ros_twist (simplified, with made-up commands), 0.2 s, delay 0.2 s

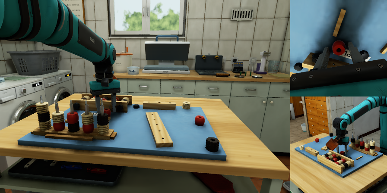R 663 -19 926, 0 -1 -100, -50 87 -1, 50. Camera -37 -218 1180, 96 6 -26, 6 -100 0

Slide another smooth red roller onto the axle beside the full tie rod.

twist: {linear: {x: 0.000, y: 0.000, z: 0.000}, angular: {x: 0.00, y: 0.00, z: 0.00}}
gripper: {position: 0.012}
